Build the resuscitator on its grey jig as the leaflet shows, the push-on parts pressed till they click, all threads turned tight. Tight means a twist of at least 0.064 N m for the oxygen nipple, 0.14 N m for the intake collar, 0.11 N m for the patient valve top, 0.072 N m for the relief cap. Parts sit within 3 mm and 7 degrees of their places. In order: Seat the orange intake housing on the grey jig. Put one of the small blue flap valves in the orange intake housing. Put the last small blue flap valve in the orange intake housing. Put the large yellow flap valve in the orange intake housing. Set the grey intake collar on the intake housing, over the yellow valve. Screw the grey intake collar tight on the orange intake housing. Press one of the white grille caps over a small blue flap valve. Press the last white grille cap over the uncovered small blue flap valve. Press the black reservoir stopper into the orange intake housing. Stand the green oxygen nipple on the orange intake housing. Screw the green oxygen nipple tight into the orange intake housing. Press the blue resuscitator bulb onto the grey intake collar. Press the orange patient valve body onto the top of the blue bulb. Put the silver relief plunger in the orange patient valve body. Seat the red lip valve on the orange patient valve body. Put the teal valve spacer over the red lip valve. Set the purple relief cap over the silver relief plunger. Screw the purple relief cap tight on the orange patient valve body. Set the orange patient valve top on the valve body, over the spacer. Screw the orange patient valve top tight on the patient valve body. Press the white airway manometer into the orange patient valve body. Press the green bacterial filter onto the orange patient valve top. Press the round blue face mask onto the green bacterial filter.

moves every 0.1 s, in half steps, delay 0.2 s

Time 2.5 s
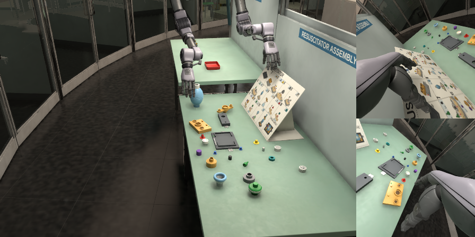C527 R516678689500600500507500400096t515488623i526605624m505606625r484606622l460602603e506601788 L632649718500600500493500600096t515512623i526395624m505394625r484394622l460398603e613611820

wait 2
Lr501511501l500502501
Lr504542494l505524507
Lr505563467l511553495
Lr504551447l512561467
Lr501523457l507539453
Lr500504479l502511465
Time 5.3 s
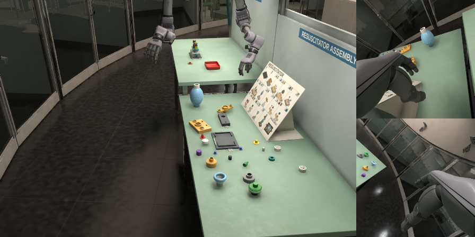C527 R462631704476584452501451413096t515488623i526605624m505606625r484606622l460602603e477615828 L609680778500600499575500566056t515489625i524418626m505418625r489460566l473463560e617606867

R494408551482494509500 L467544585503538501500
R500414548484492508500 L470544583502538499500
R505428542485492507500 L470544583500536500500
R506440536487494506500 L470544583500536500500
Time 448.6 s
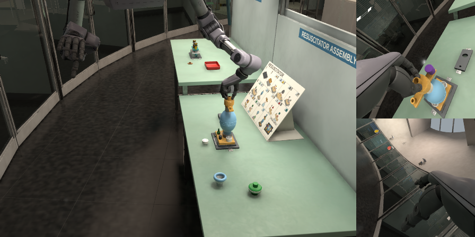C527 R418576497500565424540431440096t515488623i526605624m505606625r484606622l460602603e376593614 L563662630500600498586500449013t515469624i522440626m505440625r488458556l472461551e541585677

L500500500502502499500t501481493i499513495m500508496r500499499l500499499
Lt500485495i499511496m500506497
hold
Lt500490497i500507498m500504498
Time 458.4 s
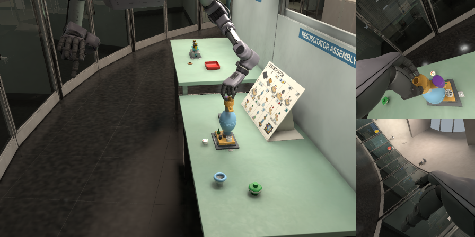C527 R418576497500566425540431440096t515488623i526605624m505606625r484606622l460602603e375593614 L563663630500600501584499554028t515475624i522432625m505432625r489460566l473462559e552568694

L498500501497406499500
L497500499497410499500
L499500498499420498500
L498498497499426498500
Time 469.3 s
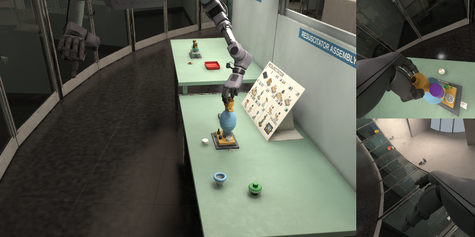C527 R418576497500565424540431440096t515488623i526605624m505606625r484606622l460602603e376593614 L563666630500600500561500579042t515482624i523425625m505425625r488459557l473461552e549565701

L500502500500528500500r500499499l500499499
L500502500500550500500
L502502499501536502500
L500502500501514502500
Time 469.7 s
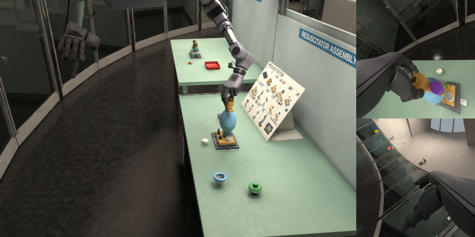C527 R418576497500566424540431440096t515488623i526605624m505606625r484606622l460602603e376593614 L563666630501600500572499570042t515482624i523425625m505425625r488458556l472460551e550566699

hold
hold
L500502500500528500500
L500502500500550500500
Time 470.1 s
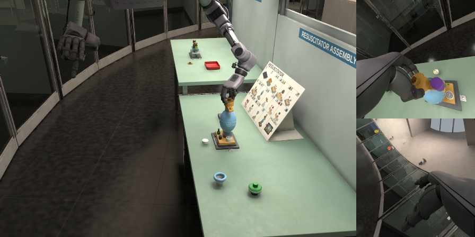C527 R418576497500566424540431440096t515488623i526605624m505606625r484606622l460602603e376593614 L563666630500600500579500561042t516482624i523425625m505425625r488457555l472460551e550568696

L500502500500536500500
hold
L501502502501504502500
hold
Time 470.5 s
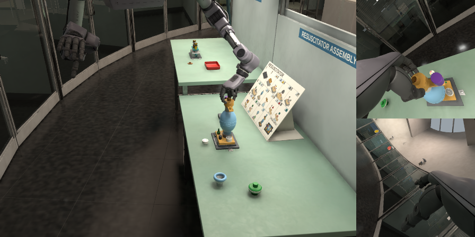C527 R418576497500565424540431440096t515488623i526605624m505606625r484606622l460602603e376593614 L563666630501600500591500541042t517482624i523425625m505425625r488457555l472460551e549572692

L498502501500502500500
hold
L498502501500506500500t499472493
L500502500500528500500
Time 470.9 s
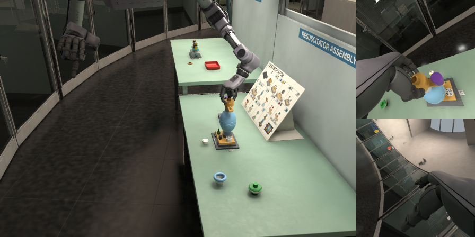C527 R418576497500566424540431440096t515488623i526605624m505606625r484606622l460602603e376593614 L563666630500600500591500541042t517482624i523424625m505425625r488457555l472460551e549572691

L500502500500548500500
L498502501500536500500
Lt498471493
hold
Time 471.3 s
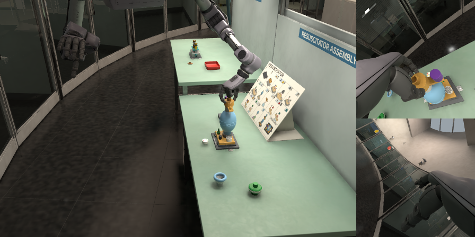C527 R418576497500565424540431440096t515488623i526605624m505606625r484606622l460602603e376593614 L563666630500600500598500521042t518482624i523425625m505426625r488457555l472460551e548575688

Lt496471492
Lt497478495i499512498m500510497
Lt499492499i500504499m500503499
Lt500501500i500499500m500499500
hold
Lt499501500i500499500m500499500
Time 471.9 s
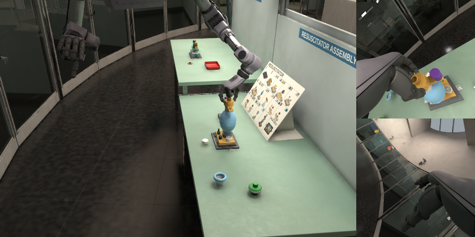C527 R418576497500565424540431440096t515488623i526605624m505606625r484606622l460602603e376593614 L563666630500600500598500519043t518482625i523424626m505425625r488457555l472460551e548576687

hold
L500502500500502500500t500502500i500497500m500497500
Lt499506500i501493500m500493500r500501503l500501502
Lt497508500i501493500m500491500r500501505l500501504
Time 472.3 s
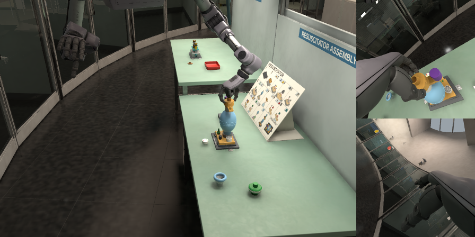C527 R418576497500566424540431440096t515488623i526605624m505606625r484606622l460602603e376593614 L563666630500600500598500518047t518485625i523422625m505423625r488457555l472460551e548577687

Lt497505500i500496500m500495500r500501505l500501504
Lt498501500r500501506l500501505
Li500501500m500501500r500501505l500501504
Lr500501505l500501504
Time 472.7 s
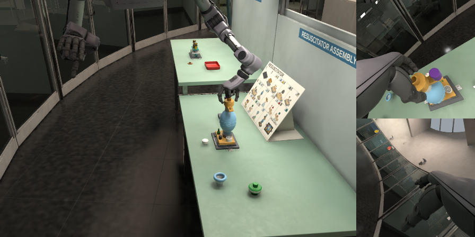C527 R418576497500566424540431440096t515488623i526605624m505606625r484606622l460602603e376593614 L563666630500600500599500517061t516491625i524415625m505415625r488459560l473461555e547577686

L500496500
L500490500
L500480500500498500500
L499470498500494500500
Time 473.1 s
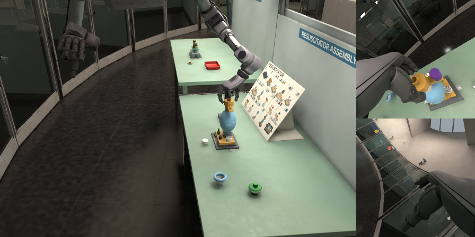C527 R418576497500566424540431440096t515488623i526605624m505606625r484606622l460602603e376593614 L563666630500600500599500517059t515491625i524416625m505416625r489460566l473462559e548577687

L498468489500486500500
L495474477501478502500
L487482465501470502500
L480488458500466500500
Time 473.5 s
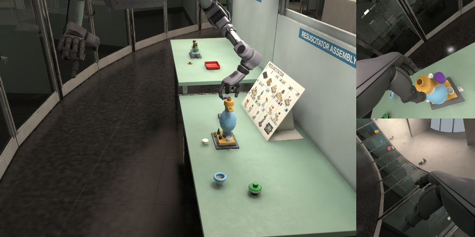C527 R418576497500566424540431440096t515488623i526605624m505606625r484606622l460602603e376593614 L563659628501600500597499525059t515491625i524416625m505416625r489460566l473462559e551572690

L473496458498466501500
L466506462498466501500
L460516471499466498500
L458522479499466498500
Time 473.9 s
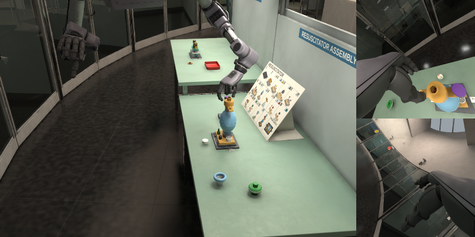C527 R418576497500566424540431440096t515488623i526605624m505606625r484606622l460602603e376593614 L558657619500600500588500548059t515491625i524416625m505416625r489460566l473462559e550572692

L458526486500464500500
L459530495500464500500
L461534501499466498500
L462538508499466498500
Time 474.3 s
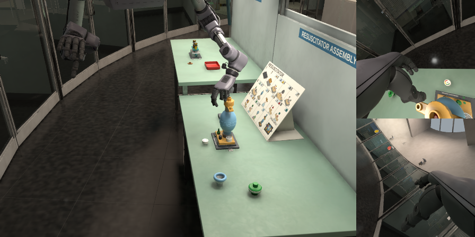C527 R418576497500565424540431440096t515488623i526605624m505606625r484606622l460602603e376593614 L549663615500600501571500570059t515490625i524416625m505416625r489460566l473462559e539577694

L467540512500466500500
L471544514500466500500
L475546513499464498500
L478546514499464498500
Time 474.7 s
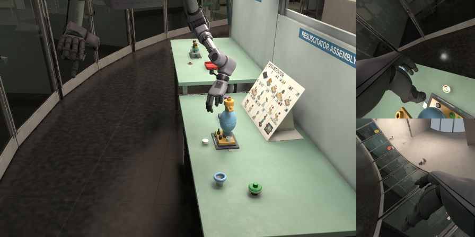C527 R418576497500566424540431440096t515488623i526605624m505606625r484606622l460602603e376593614 L541671617500600501551500586059t515490625i524416625m505416625r489460566l473462559e525581697

L483546513500466500500
L485548514500466500500
L487546513499468498500
L490544511499470498500
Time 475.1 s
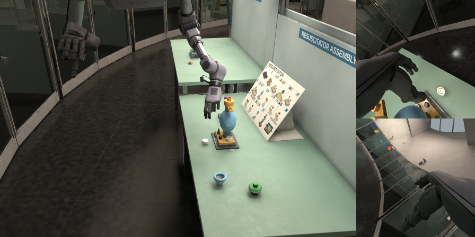C527 R418576497500566424540431440096t515488623i526605624m505606625r484606622l460602603e376593614 L537681620500600500526500597059t515490625i524416625m505416625r489460566l473462559e513583697

L493538507500474500500
L495532503500478500500
L498526501502482499500
L500522500502486499500
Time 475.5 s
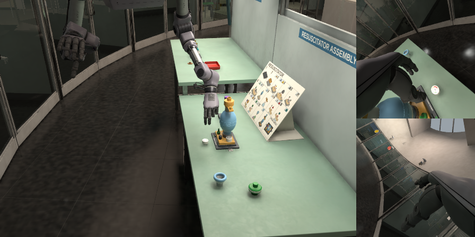C527 R418576497500566424540431440096t515488623i526605624m505606625r484606622l460602603e376593614 L535691622500600500504500600059t515490625i524416625m505416625r489460566l473462559e505586694

L500512500
L500502500500498500500
hold
L500500500
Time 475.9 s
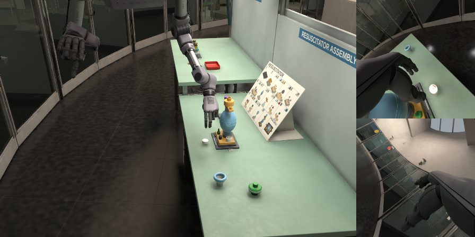C527 R418576497500566424540431440096t515488623i526605624m505606625r484606622l460602603e376593614 L535694622500600500496500600059t515490625i524416625m505416625r489460566l473462559e502587691

hold
R500510500e500510500 L500510500e500510500
R500526500e500526500 L500526500e500526500
R500540500e500538500 L500540500e500538500
R500548500e499542503 L500548500e502544496
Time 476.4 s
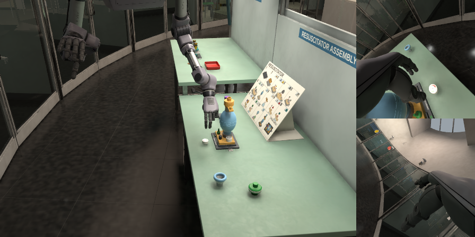C527 R418578497500566424540431440096t515488623i526605624m505606625r484606622l460602603e376594614 L535696622500600500496500600059t515490625i524416625m505416625r489460566l473462559e502588690

R500550500e499542503 L500550500e502544496
R500544500e499540503 L501544502e501542497
R500540500e500540500 L500540500e500540500
R500528500e500540496 L500528500e498536508
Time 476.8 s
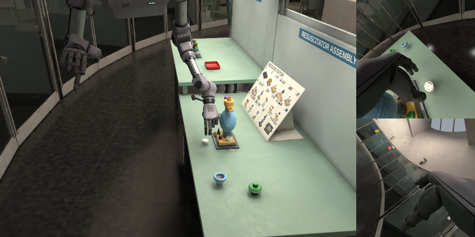C527 R418588497500566424540431440096t515488623i526605624m505606625r484606622l460602603e376603615 L535707622500600500496500600059t515490625i524416625m505416625r489460566l473462559e503598690

R500510500e500526493 L500512500e496520509
hold
hold
hold
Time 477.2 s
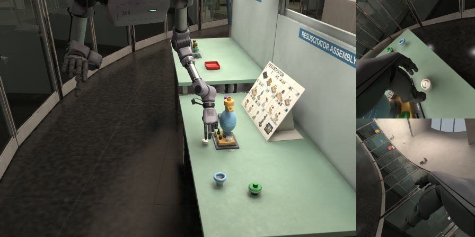C527 R418593497500565424540431440096t515488623i526605624m505606625r484606622l460602603e376611614 L535712622500600500496500600059t515490625i524416625m505416625r489460566l473462559e502605691

hold
L500510500
L500518500
L500518500
L500516500
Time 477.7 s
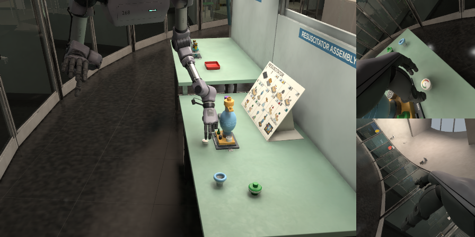C527 R418593497500565424540431440096t515488623i526605624m505606625r484606622l460602603e376611614 L535713622500600501496499600059t515490625i524416625m505416625r489460566l473462559e502605690

hold
L500502500
hold
hold
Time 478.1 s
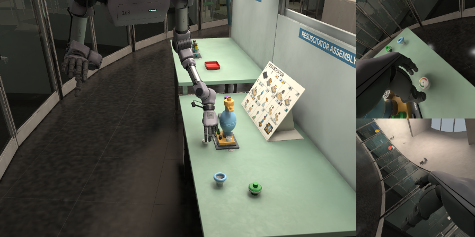C527 R418593497500566424540431440096t515488623i526605624m505606625r484606622l460602603e376611614 L535716622500600500496500600059t515490625i524416625m505416625r489460566l473462559e503606688

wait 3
L500502500t500498500i500503500m500504500
L497504499t500496500i500505500m500505500
L497504499m500505500
L497506499t500496500i500505500m500505500
L496514500t500496500i500505500m500505500
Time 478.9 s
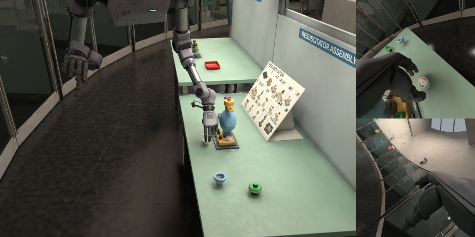C527 R418593497500566424540431440096t515488623i526605624m505606625r484606622l460602603e376611614 L534716622500600500496500600053t515488625i524420625m505420626r489460566l473462559e503606688

L493522500t500496500i500505500m500505500
L492522498t499496500i500505500m500505500
L494518499499500498500t499496500i499505500m500505500
L497514499t500495500i499505500m500505500
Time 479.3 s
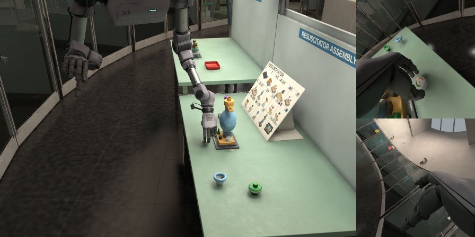C527 R418593497500566424540431440096t515488623i526605624m505606625r484606622l460602603e376611614 L533720622500600500496500600043t516484625i523425625m505426625r489460566l473462559e503607686

L498510501t500495500i499505500m500505500
Lt500494500i499506500m500505500
Lt500494500i499506500m500505500
Lt500499500i500503500m500506500
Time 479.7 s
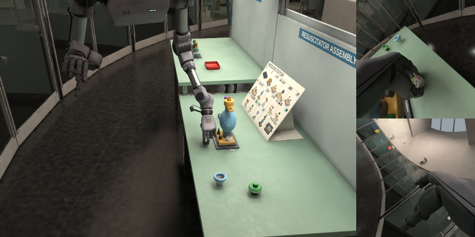C527 R418593497500566424540431440096t515488623i526605624m505606625r484606622l460602603e376611614 L533722622500600500496500600031t515478625i522432626m505432626r489460566l473462559e504608683

Lt501484496i499507498m500507497r500500499l500500499
Lt503468489i499514495m500513494r500500497l500500497
Lt505456480i498520492m500518490
Lt505459481r500500497
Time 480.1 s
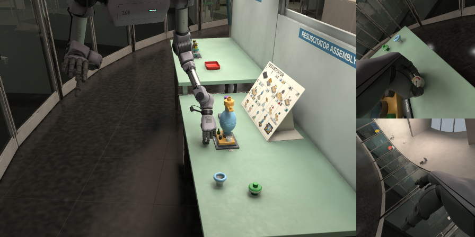C527 R418593497500566424540431440096t515488623i526605624m505606625r484606622l460602603e376611614 L533722622500600500496500600027t515477625i522435626m505435626r489460566l473462559e504608683

Lt506459482i498522492m500521490r500500497l500500498
Li498523491l500500498
Lr500500497l500500498
Ll500500498
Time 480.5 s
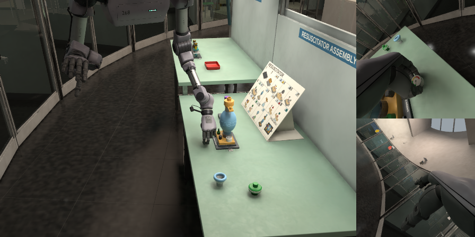C527 R418593497500566424540431440096t515488623i526605624m505606625r484606622l460602603e376611614 L533722622500600500496500600025t514474624i522434625m505434625r489460561l473462556e504608683

Lr500499497l500499498
hold
hold
L500498500r500499498l500499498
L500492500
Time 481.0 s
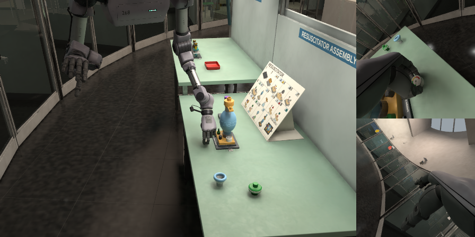C527 R418593497500566424540431440096t515488623i526605624m505606625r484606622l460602603e376611614 L533722622501600500496500600025t514474624i522434625m505434625r488459558l473461553e504608683

L500478500500498500500
L500462500500494500500
L499446503500486500500
L501432502500478500500
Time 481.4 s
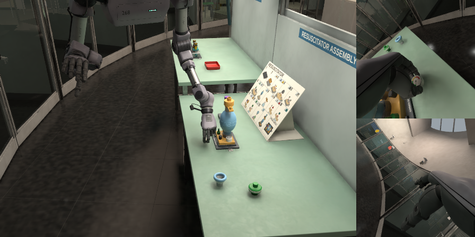C527 R418593497500566424540431440096t515488623i526605624m505606625r484606622l460602603e376611614 L533719622500600500494500600025t514474624i522434625m505434625r488458556l472460551e503608685

L504418500500470500500
L508408497500466500500
L514404496500466500500
L518404495499466498500
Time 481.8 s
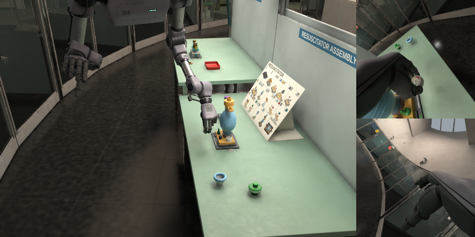C527 R418593497500566424540431440096t515488623i526605624m505606625r484606622l460602603e376611614 L534703622500600500476500597025t514474624i522434625m505434625r488458556l472460551e495602694

L527406494499464498500
L533408496500464500500
L542414492500466500500
L552420488500466500500
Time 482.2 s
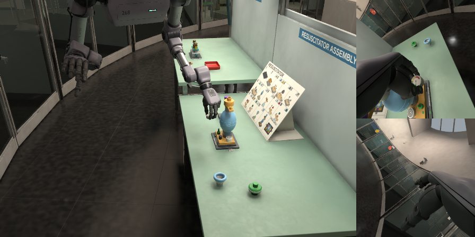C527 R418593497500566424540431440096t515488623i526605624m505606625r484606622l460602603e376611614 L538682621500600500452500588025t514474624i522434625m505434625r488458556l472460551e489596701

L561428487500466500500
L566440489499468498500
L565456490499470498500
L559470488500474500500
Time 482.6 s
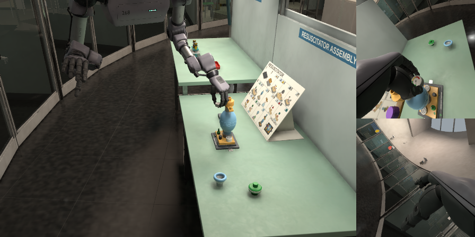C527 R418593497500566424540431440096t515488623i526605624m505606625r484606622l460602603e376611614 L550665619500600500431500573025t514474624i522434625m505434625r488458556l472460551e496593705

L550488489502480499500
L538504492502484499500
L521514496500490500500
L506518498500494500500
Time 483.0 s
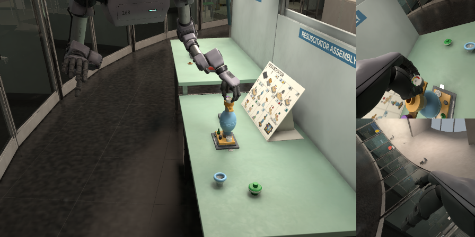C527 R418593497500566424540431440096t515488623i526605624m505606625r484606622l460602603e376611614 L563660617500600500419500559025t514474624i522434625m505434625r488458556l472460551e509594705

hold
L497504499
Lt507459482r500499500l500499500
hold
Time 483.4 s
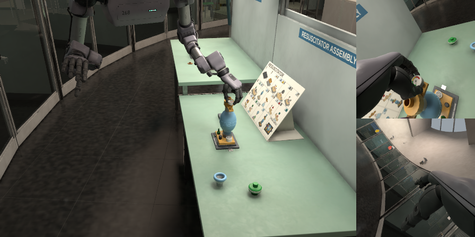C527 R418593497500565424540431440096t515488623i526605624m505606625r484606622l460602603e376611614 L564662616500600500417500555025t514474624i522434625m505434625r488458556l472460551e510596702

hold
hold
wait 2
L501504502
L503510501
